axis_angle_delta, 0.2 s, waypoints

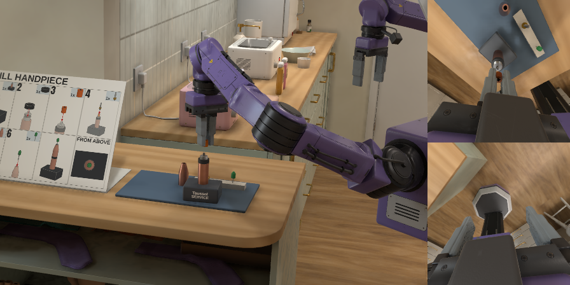R 397 -149 266, 0 0 -100, 0 -100 0, 94. L 487 401 162, -1 0 -100, -28 -96 0, 12. Base. Camera -739 1568 676, 68 -67 -29, -69 -72 4

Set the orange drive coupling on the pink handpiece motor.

right position: 0.0 0.0 0.0
left position: 0.3 0.1 -0.5; rotation: 0.56 -0.83 -0.02 0.3; gripper: 0.7
base: 0.0 0.0 0.0
